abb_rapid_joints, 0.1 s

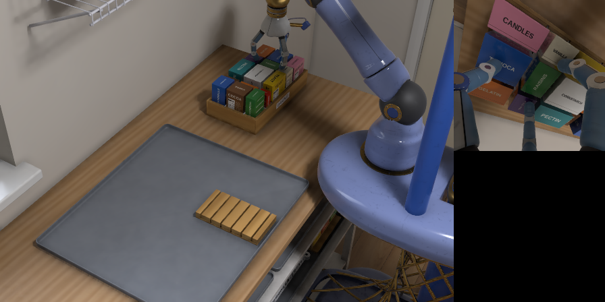R joints 6 47 -35 80 29 63 -134, 542 -248 124, -1 2 -100, 4 100 2, 86, tips 0 -51 147, 44 26 147, -45 26 147. Torso joints 573. Base. Camera -266 1371 1273, 39 -65 -65, -85 -52 1
MoveAbsJ [6.2,47.3,-35.1,79.7,29.2,63.3,-134.2], vmax, fine, tool0;
g_MoveTo 86.4;
Set_thumb [0.0,-50.6,147.0];
Set_index [44.4,25.8,147.2];
Set_middle [-44.7,25.9,146.8];
Set_torso [572.9];
Set_base [0.0,0.0,0.0];

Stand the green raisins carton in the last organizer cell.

MoveAbsJ [5.7,46.0,-36.1,79.2,28.7,65.2,-133.9], vmax, fine, tool0;
g_MoveTo 87.3;
Set_thumb [0.0,-50.8,147.0];
Set_index [44.7,26.1,147.2];
Set_middle [-45.4,26.4,147.0];
Set_base [0.0,-0.2,0.0];
